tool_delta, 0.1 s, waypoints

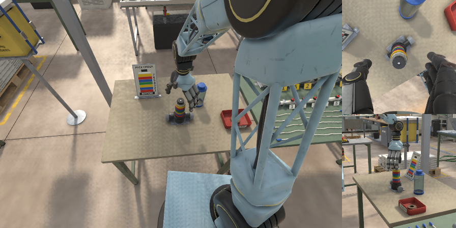R 54 622 548, 1 100 0, 81 -1 -59, 146, tips 0 -86 176, 30 82 179, 0 83 178, -30 84 178. Camera 827, 0 82 58, 100 0 0

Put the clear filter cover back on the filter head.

R500501491500499478490t500507500i500496499m500494500r500493500
